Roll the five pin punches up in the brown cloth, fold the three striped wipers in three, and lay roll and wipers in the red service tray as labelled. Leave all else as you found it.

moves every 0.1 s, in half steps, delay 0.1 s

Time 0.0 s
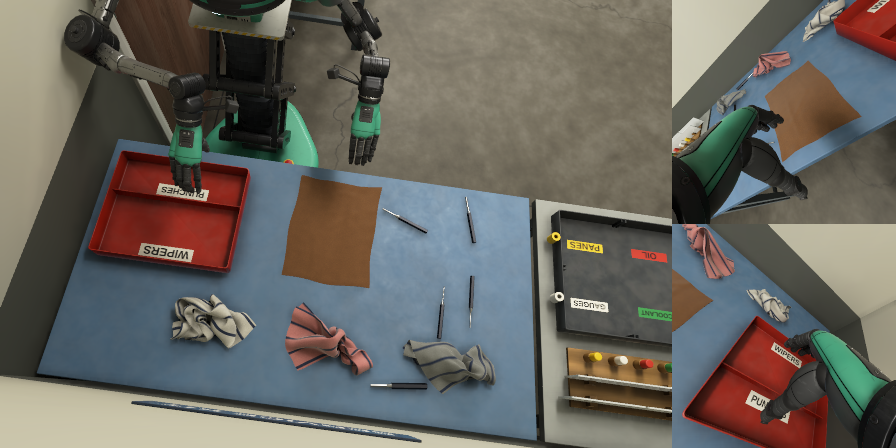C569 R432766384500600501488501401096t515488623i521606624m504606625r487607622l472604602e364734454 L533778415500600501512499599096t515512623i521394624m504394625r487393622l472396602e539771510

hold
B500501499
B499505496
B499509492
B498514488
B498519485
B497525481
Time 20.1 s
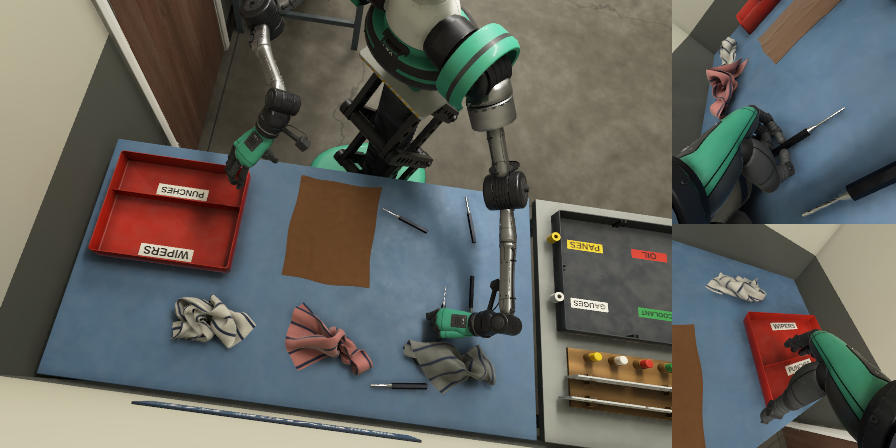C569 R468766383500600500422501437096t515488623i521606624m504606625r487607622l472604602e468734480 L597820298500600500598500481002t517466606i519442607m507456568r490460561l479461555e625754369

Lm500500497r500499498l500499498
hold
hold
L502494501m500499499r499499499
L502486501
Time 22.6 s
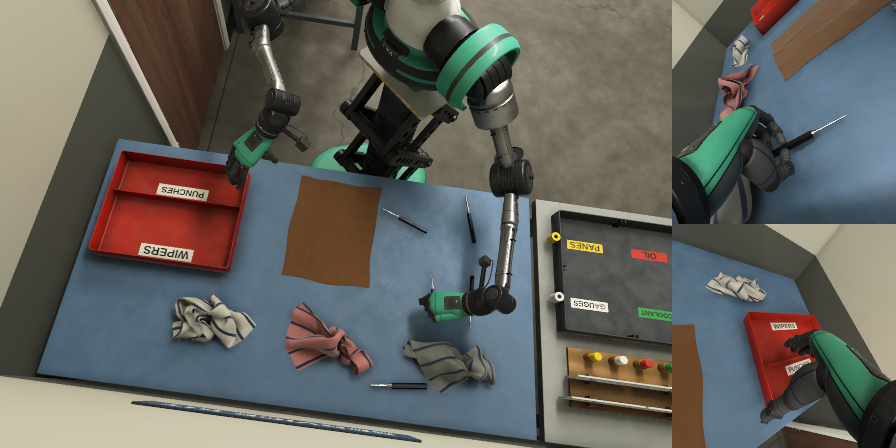C569 R468766383500600500422501437096t515488623i521606624m504606625r487607622l472604602e468734480 L589811309500600500600500497001t518465606i519443608m507455564r490458558l478459553e634762384

L461494552500478500500
L461496550500478500500
L461496550499478502500
L459498549499478502500
L458498549502478501500
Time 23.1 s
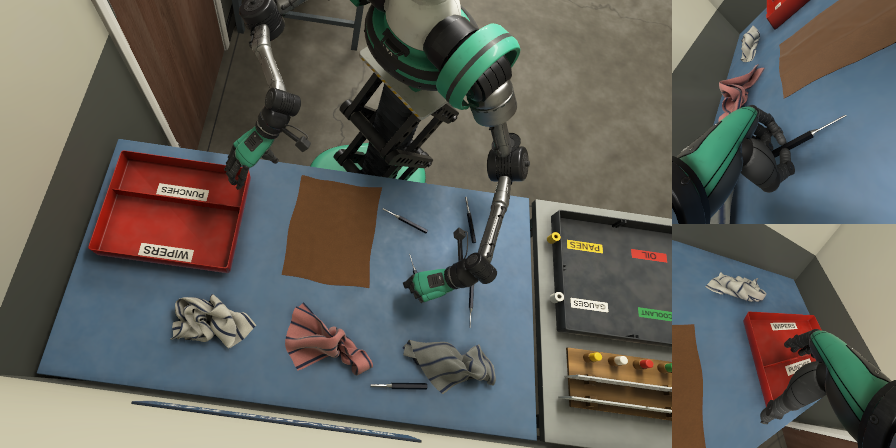C569 R468766383500600500422501437096t515488623i521606624m504606625r487607622l472604602e468734480 L579810322500600499599500517001t518465606i519443608m507455564r490458558l478459553e636769398

L458500549502476501500
L456500548500474500500
L454500547500474500500
L452498547500474500500
L452500547500472500500
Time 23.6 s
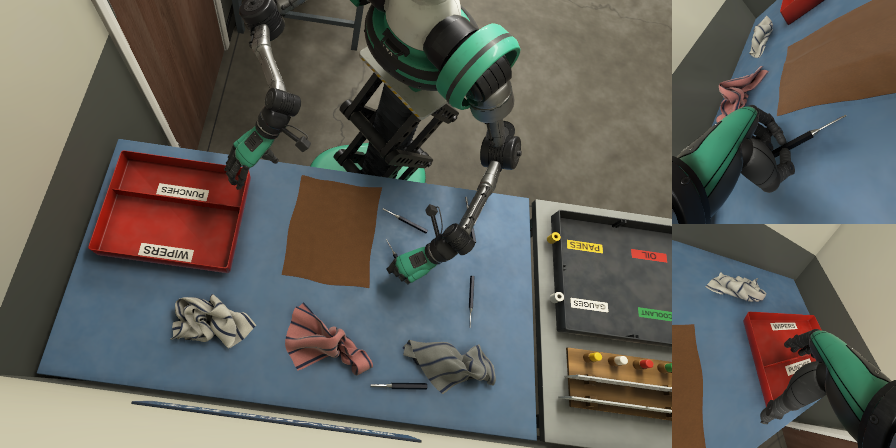C569 R468766383500600500422501437096t515488623i521606624m504606625r487607622l472604602e468734480 L567810334500600500592500539001t518465606i519443608m507455564r490458558l478459553e634773410

L451500544500472500500
L451500544500472500500
L451500544500472500500e478512533
L451500544500472500500e494504517
L453500545500472500500e502498505
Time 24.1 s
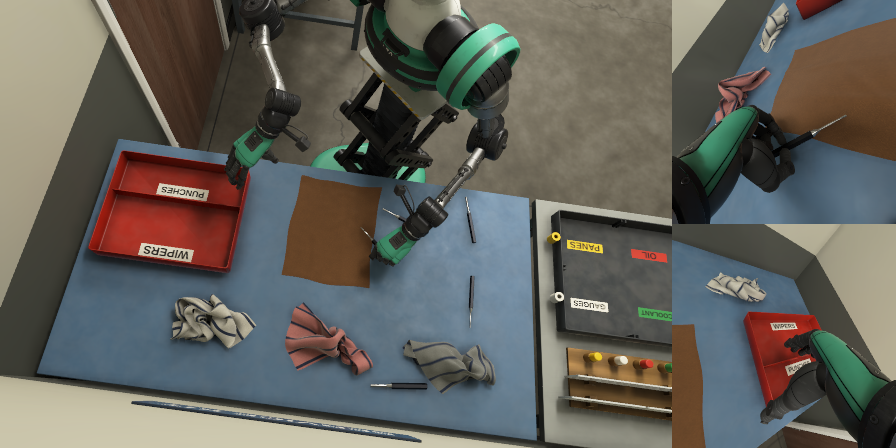C569 R468766383500600500422501437096t515488623i521606624m504606625r487607622l472604602e468734480 L554810345500600500580500560001t518465606i519443608m507455564r490458558l478459553e628777421

L453500545500472500500e499500502
L457502544502472501500e487504508
L457500544502474501500e483506505
L459500545500474500500e484506503
L463502544500472500500e482508502
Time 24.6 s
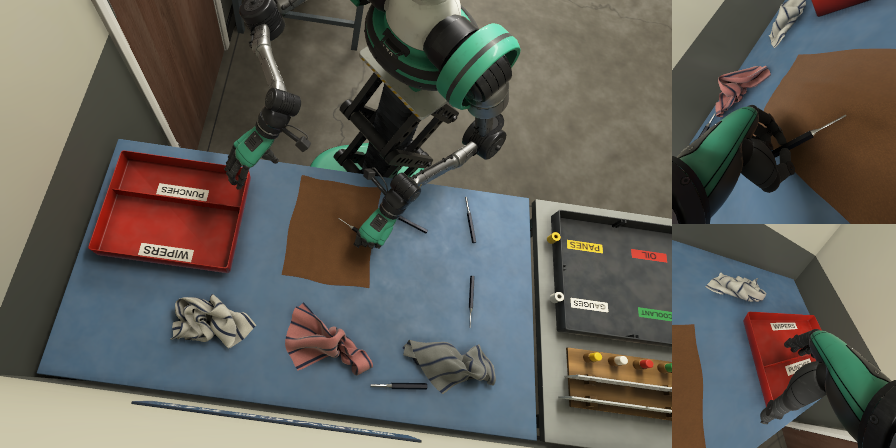C569 R468766383500600500422501437096t515488623i521606624m504606625r487607622l472604602e468734480 L542811357500600500563500578001t518465606i519443608m507455564r490458558l478459553e626778422

L468504544500472500500e479508505
L470502544500472500500e478508503
L470504544500472500500e477508500
L472508545502472501500e475508500
L473510546502472501500e473506499
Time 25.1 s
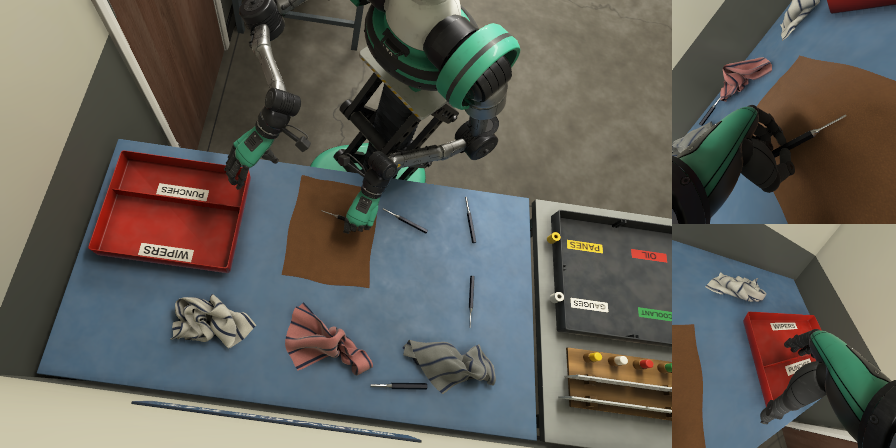C569 R468766383500600500422501437096t515488623i521606624m504606625r487607622l472604602e468734480 L534811368501600500541500591001t518465606i519443608m507455564r490458558l478459553e621780423

L475510546500472500500e473506497
L478510543500474500500e472506495
L480510540500476500500t500497499i501505497e472506495
L485506531500482500500e477504492
L491504520500488500500e486502493
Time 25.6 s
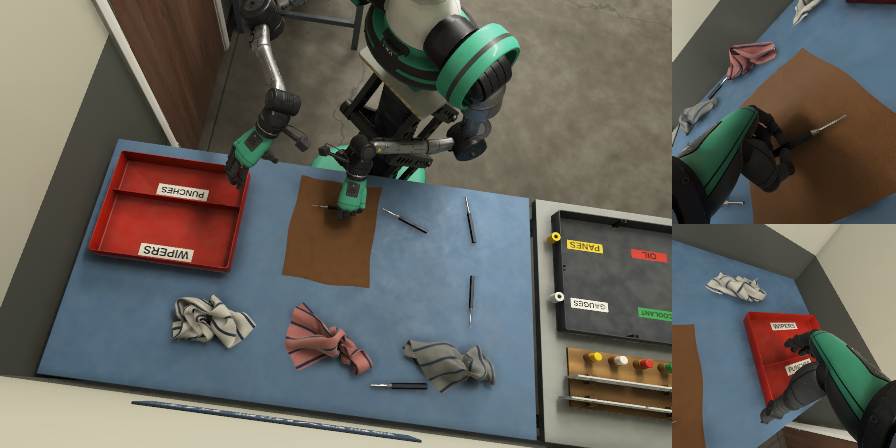C569 R468766383500600500422501437096t515488623i521606624m504606625r487607622l472604602e468734480 L527814381500600500517500599001t518465606i519444608m507455564r490458558l478459553e613782422

L497502509e493502495
L499500504502498501500e497500497
hold
hold
L503500499
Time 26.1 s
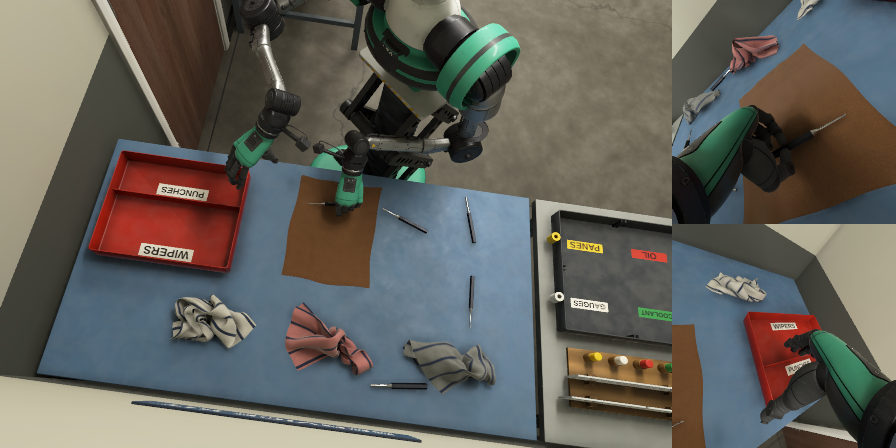C569 R468766383500600500422501437096t515488623i521606624m504606625r487607622l472604602e468734480 L526815383500600500513500599001t518466607i519444608m507455564r490458558l478459553e612782421

L503504499e505500485
L503508499500502500500e508498482
L503512499500504500500
L504512501500506500500
L504512501
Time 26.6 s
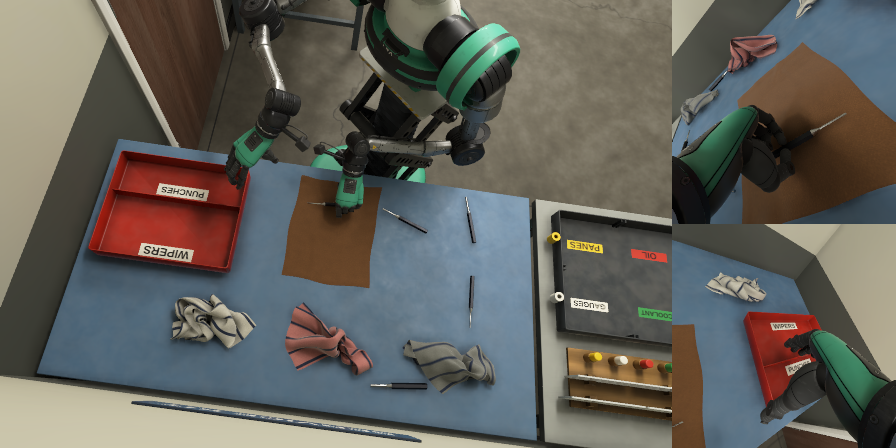C569 R468766383500600500422501437096t515488623i521606624m504606625r487607622l472604602e468734480 L526817382500600500515500599001t518466607i519444608m507455564r490458558l478459553e614781418

L504508499
L503506499500502500500
hold
hold
hold
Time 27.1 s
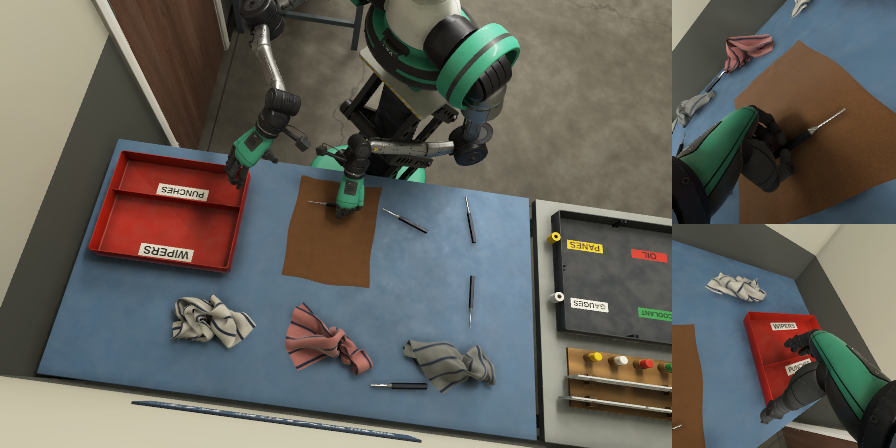C569 R468766383500600500422501437096t515488623i521606624m504606625r487607622l472604602e468734480 L527819382500600500517500599001t518466607i519444608m507455564r490458558l478459553e615781418

Lt500498499i500502499
Lt499500500i500501500
Lt500501500i500499500
Lt500502500i500498500
Lt500503501i500497500
Lt500503500i500497500
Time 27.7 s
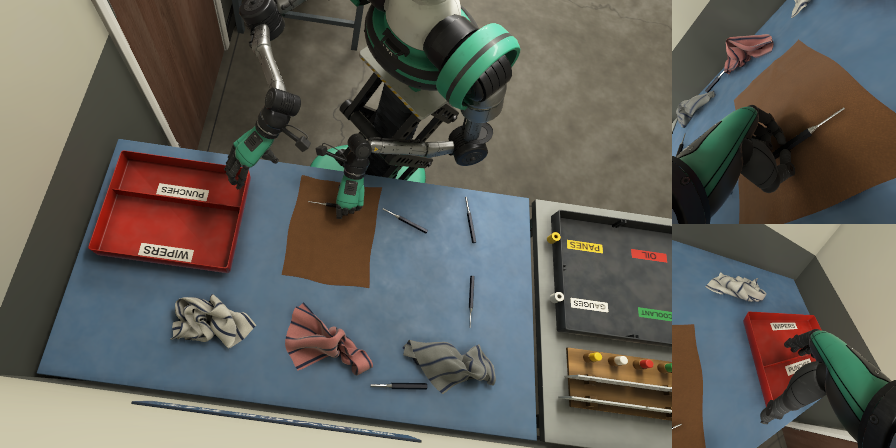C569 R468766383500600500422501437096t515488623i521606624m504606625r487607622l472604602e468734480 L527819382500600500517500599003t518467607i519443608m507455564r490458558l478459553e615781418

Lt500504500i499494500m500501504r500500502l500501502
Lt500502499m500501507l501502503
Li499496500m500501507r500503504l501502503
Lm500500505r500503504l501501503
Lm500500503
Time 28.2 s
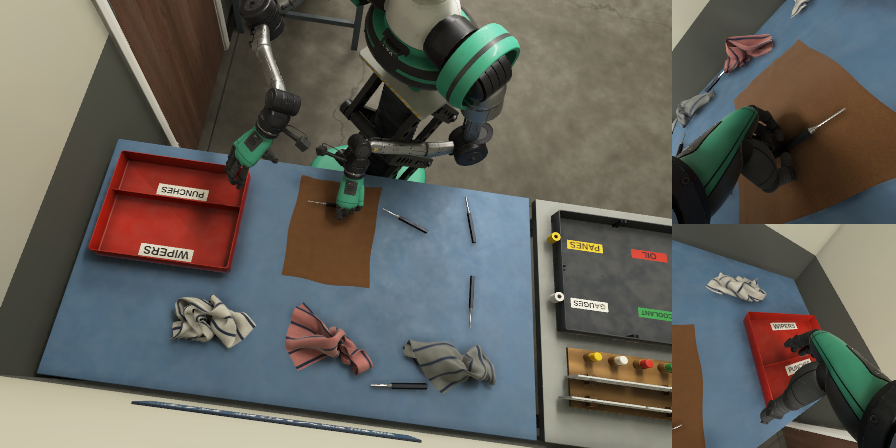C569 R468766383500600500422501437096t515488623i521606624m504606625r487607622l472604602e468734480 L527819382500600500517500599010t518471606i518436608m507457570r490459560l479461555e615781418

Lm500500502r500500502l500500502
Lr500500502
Ll500500502
Lr500499501
L500492500r500499501
L500480500m500500501r500499501
L503466499500504500500t500501500i500499500
